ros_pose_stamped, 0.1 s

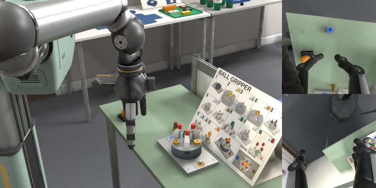R 360 -301 395, 0 0 -100, 0 100 0, 126, tips 0 -75 145, 23 74 147, 0 74 147, -23 74 147. L 310 488 94, -1 0 -100, 86 50 -1, 29, tips 0 24 145, 23 -103 129, 0 -22 147, -23 -101 131. Base. Camera 440 -1092 897, -6 88 -46, 100 5 -4
right_pose: {position: {x: 0.3604, y: -0.3013, z: 0.3955}, orientation: {x: 0.000, y: -1.000, z: 0.000, w: 0.001}}
right_gripper: {position: 0.1261}
right_thumb: {thumb_x: 0.0000, thumb_y: -0.0753, thumb_z: 0.1451}
right_index: {index_x: 0.0230, index_y: 0.0737, index_z: 0.1467}
right_middle: {middle_x: 0.0000, middle_y: 0.0737, middle_z: 0.1467}
right_ring: {ring_x: -0.0230, ring_y: 0.0736, ring_z: 0.1467}
left_pose: {position: {x: 0.3097, y: 0.4884, z: 0.0944}, orientation: {x: -0.499, y: -0.867, z: 0.001, w: 0.003}}
left_gripper: {position: 0.0289}
left_thumb: {thumb_x: 0.0000, thumb_y: 0.0242, thumb_z: 0.1453}
left_index: {index_x: 0.0230, index_y: -0.1026, index_z: 0.1290}
left_middle: {middle_x: 0.0000, middle_y: -0.0224, middle_z: 0.1470}
left_ring: {ring_x: -0.0230, ring_y: -0.1011, ring_z: 0.1306}
base: {forward: 0.0000, left: 0.0000, turn_left: 0.000}

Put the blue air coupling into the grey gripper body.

right_pose: {position: {x: 0.3606, y: -0.3014, z: 0.3963}, orientation: {x: 0.000, y: -1.000, z: 0.000, w: 0.001}}
right_index: {index_x: 0.0230, index_y: 0.0736, index_z: 0.1468}
left_pose: {position: {x: 0.2820, y: 0.5322, z: 0.0809}, orientation: {x: -0.499, y: -0.867, z: 0.000, w: 0.004}}
left_gripper: {position: 0.0291}
left_thumb: {thumb_x: 0.0000, thumb_y: 0.0242, thumb_z: 0.1454}
left_index: {index_x: 0.0230, index_y: -0.1027, index_z: 0.1288}
left_middle: {middle_x: 0.0000, middle_y: -0.0225, middle_z: 0.1470}
left_ring: {ring_x: -0.0230, ring_y: -0.1036, ring_z: 0.1281}
base: {forward: 0.0000, left: -0.0001, turn_left: 0.000}
